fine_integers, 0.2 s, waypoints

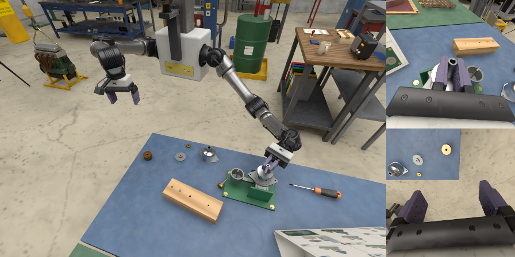R 604 24 361, 4 7 -100, 26 -96 -5, 94. L 561 643 169, 90 -39 -21, -40 -92 0, 13. Base. Camera 1057 555 787, -65 -31 -69, -41 91 -2
60402,2364,36140,-30531,-4080,-720,9400,56106,64283,16926,22129,-4606,17880,1338,0,0,0

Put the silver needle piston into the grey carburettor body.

60412,2375,36147,-30530,-4081,-722,9400,56111,64334,16422,22123,-4602,17884,783,-1,0,0
